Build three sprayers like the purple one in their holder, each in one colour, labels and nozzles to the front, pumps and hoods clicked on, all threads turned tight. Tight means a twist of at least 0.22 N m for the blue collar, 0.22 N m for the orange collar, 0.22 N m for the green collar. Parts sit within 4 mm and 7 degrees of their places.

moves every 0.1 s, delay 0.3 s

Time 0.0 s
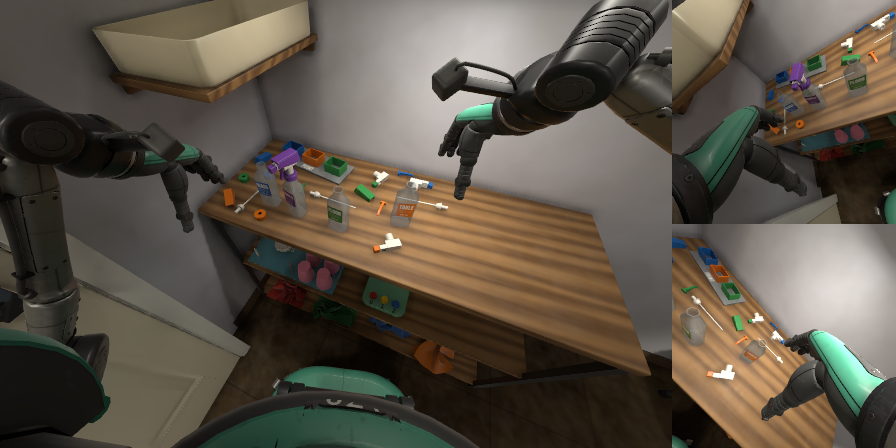C552 R550562331500600500510500600096t515488623i521606624m504606625r487607622l472604602e615545263 L439569320499600500490500400096t515512623i521394624m504394625r487393622l472396602e404587256

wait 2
Li501500500r500511501l500502501
Li502500500m501500500r500542494l502524507
Lm502500500r502564467l506554496
Li502500500r503552448l507562468
Lr502525453l504539454
Lr501504475l502513462
Ll500499483
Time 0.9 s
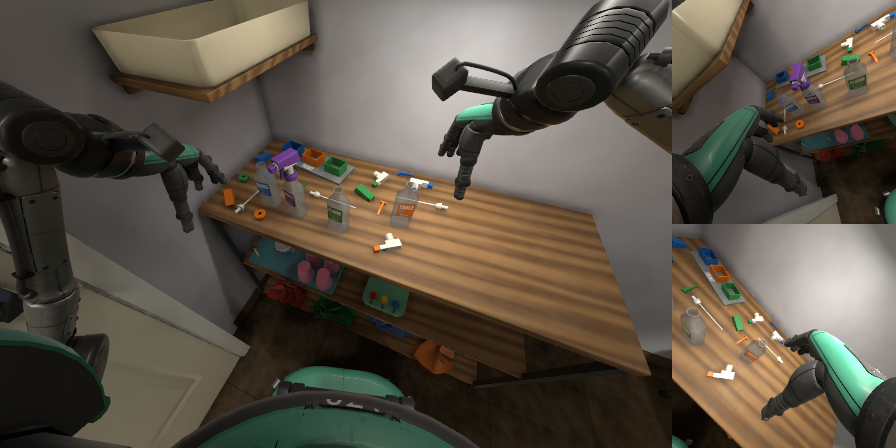C552 R550562331500600500510500600096t515488623i521606624m504606625r487607622l472604602e615545263 L439569320499600500490500400096t515512623i523394624m505394625r488448604l476435606e404587256

Lr500500497
Ll501500498 B502497495
B508488481
B516476463
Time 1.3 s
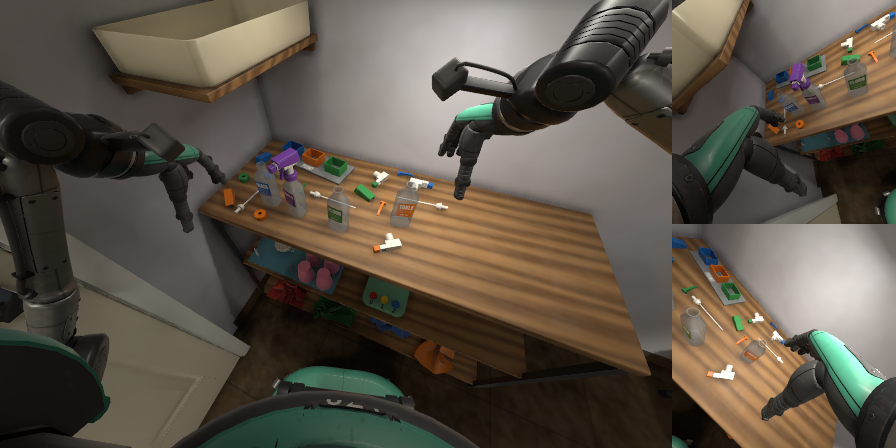C552 R550562331500600500510500600096t515488623i521606624m504606625r487607622l472604602e615545263 L439569320499600500490500400096t515512623i524395624m506394625r490460568l478461562e404587256

B522465447
B526458437
B527457434
B525460438
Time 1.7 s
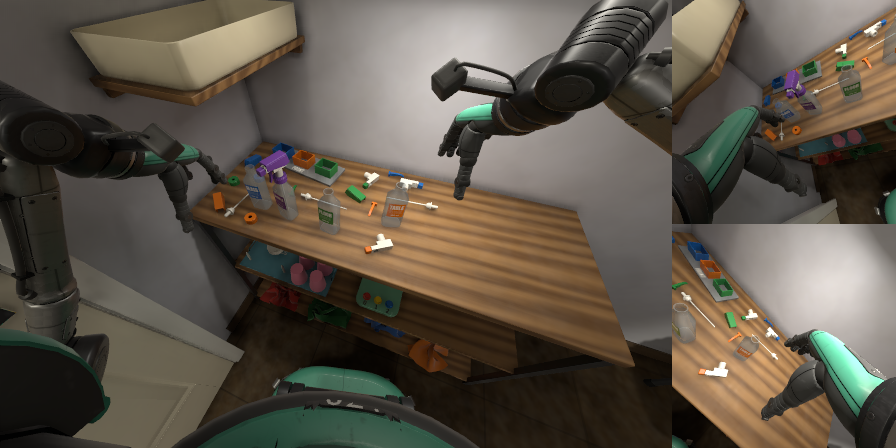C552 R550561331501600501510499600096t515488623i521606624m504606625r487607622l472604602e620545262 L440569320500600501490501400096t515512623i524395624m506394625r490460566l479461560e409587260

B520468449
B513478465
hold
hold
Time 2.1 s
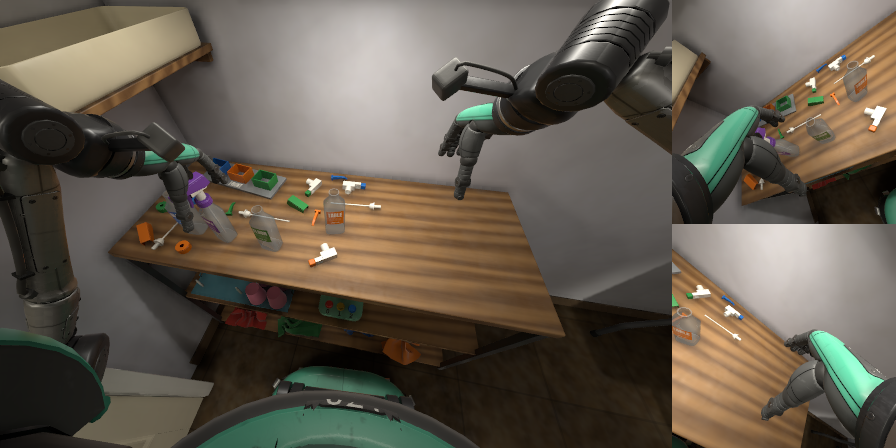C552 R550562331499600500510500600096t515488623i521606624m504606625r487607622l472604602e616545261 L439569320499600500490500400096t515512623i524395624m506394625r490460566l479461560e406587258

hold
hold
hold
hold
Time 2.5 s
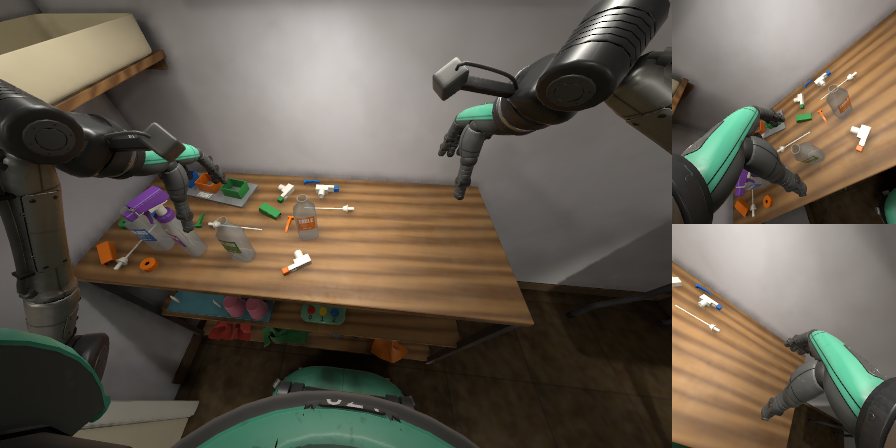C552 R550562331500600500510500600096t515488623i521606624m504606625r487607622l472604602e615545263 L439569320499600500490500400096t515512623i524395624m506394625r490460566l479461560e404587256

hold
R499499499
hold
hold
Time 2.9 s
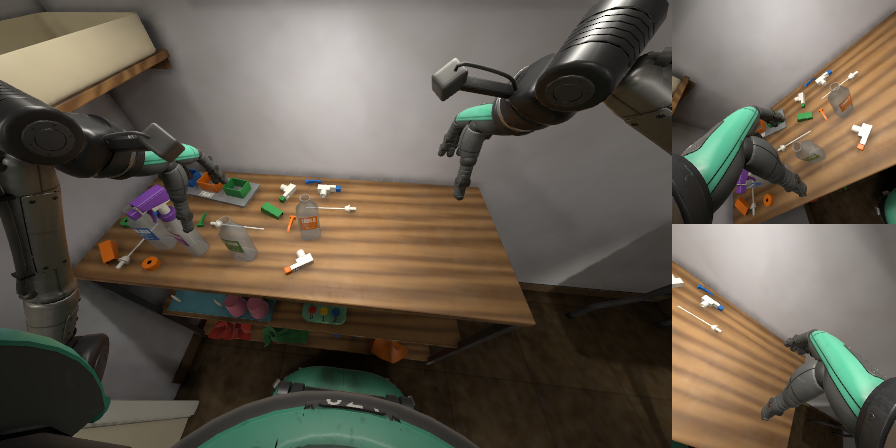C552 R550562331500600500510500600096t515488623i521606624m504606625r487607622l472604602e614545262 L439569320499600500490500400096t515512623i524395624m506394625r490460566l479461560e404587256

hold
R513496500500501500500 L498497513496499501500t500495501i500509501m500506500e488485513
R525492500500502500500 L496494526493497502500t500489501i500514501m500511500e477469526
R530489500500503500500 L496490532491496502500t500489501i500513500m500512500e475458533
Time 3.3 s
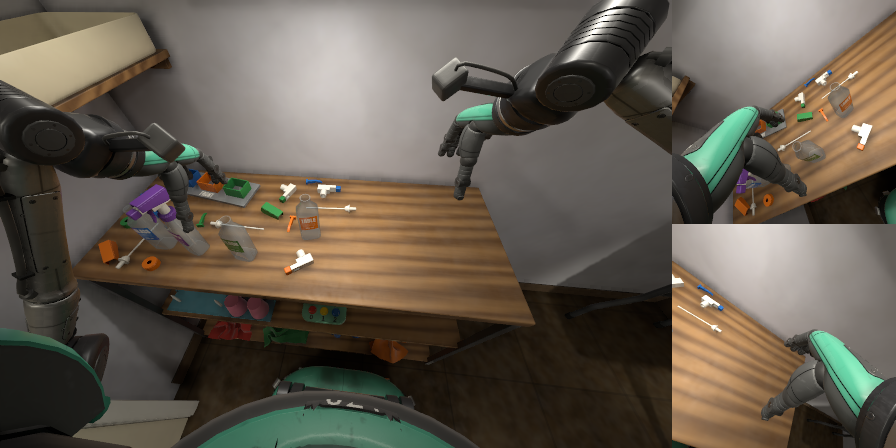C552 R550562331500600500510500600096t515488623i521606624m504606625r487607622l472604602e615545263 L439569320499600500490500400096t515512623i524395624m506394625r490460566l479461560e405587256

R530490498500503500500 L499487532490496502500t500494500i500504500m500510500e481457535
R535487497500504500500 L501482536488496503500t500495500i500502500m500505500e490451542
R541486496500505500500 L503478541487495504500t500493501i500504501l500500499e498445546
R546483496500505500500 L504477546486494505500t500498500i500501500e505440545
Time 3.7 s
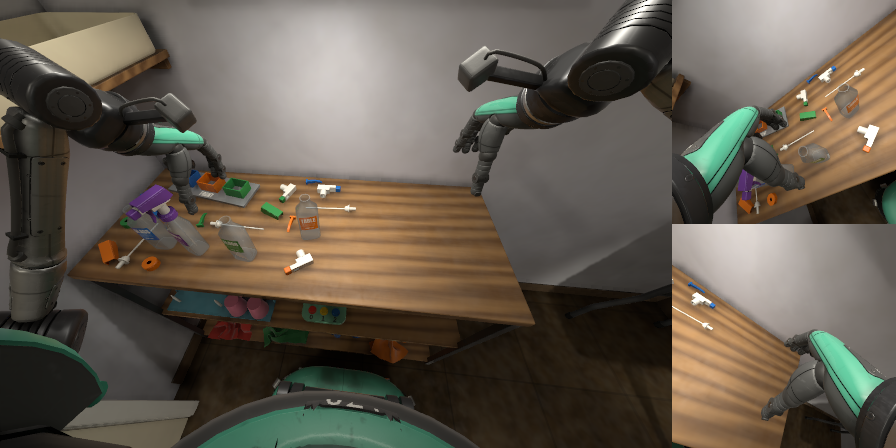C552 R559559331500600500513500599096t515488623i521606624m504606625r487607622l472604602e620542256 L438566330497599490494490401080t515502624i524409625m506405625r490460566l479461560e396572268

R552482496500506500500 L502481552485494506500t500491500i500504500m500505500r500499499e516440544
R553482496500506500500 L499487553486495507500t501476499i499510500m500513499r500500498l500499498e524447539
R544485496500505500500 L496496544491497506500t500501500i500499500m501500500r500499500l500500501e522463527
R533488497500504500500 L491508535497500506500r500500501l500500501e514480514
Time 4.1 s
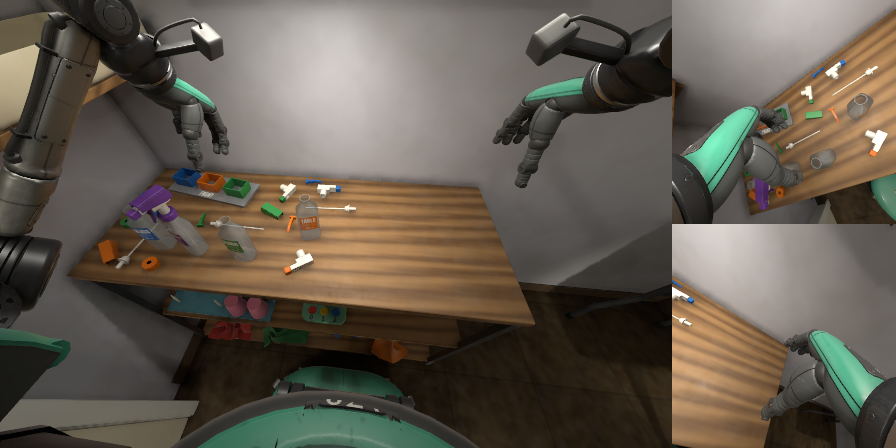C552 R576553330500600501519500598096t515488623i521606624m504606625r487607622l472604602e625537244 L439558346492595470502470405072t515497625i524411626m506408625r490460566l479461559e398549287

R527489497500503500500 L483524533502503506500e507495505
R522490497500502499500 L474537535506506506500m500498500e501505500
R513494498 L469546534509508506500
L465550531511510505500
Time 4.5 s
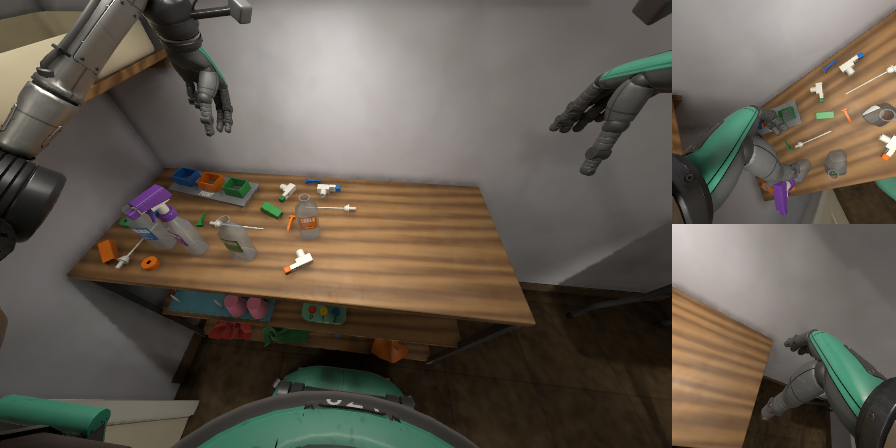C552 R592547328500600500525500597096t515488623i521606624m504606625r487607622l472604602e626534238 L437556361487590458508459409063t515491625i524412626m507412625r490460566l479461559e404539294

L463552529512511504500
L460552527513512503500
L459551525514512502500
L459550525515513502500
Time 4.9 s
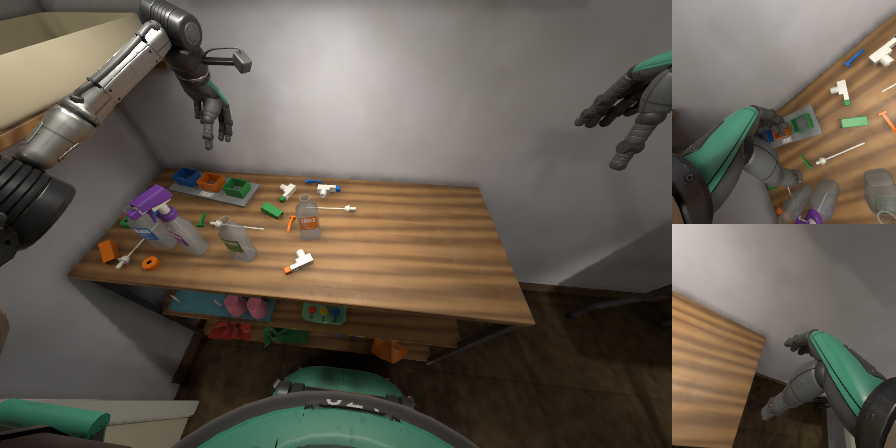C552 R598545328500600500527499596096t515488623i521606624m504606625r487607622l472604602e627533235 L424573375476592468502468405072t515497625i524410626m507410625r490460566l478461560e403543293

L459550524515513502500
L462547522514513502500
L470538517511511502500
L480527511508508501500
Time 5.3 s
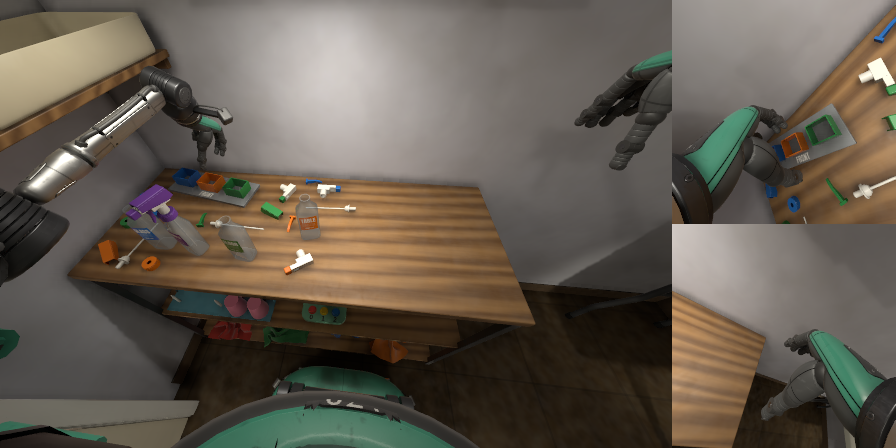C552 R598545328501600500527499596096t515488623i521606624m504606625r487607622l472604602e627533235 L408594387469595489487485402072t515497625i524410626m507410625r490460566l478461560e399550287

L491514506505505501500
hold
hold
hold
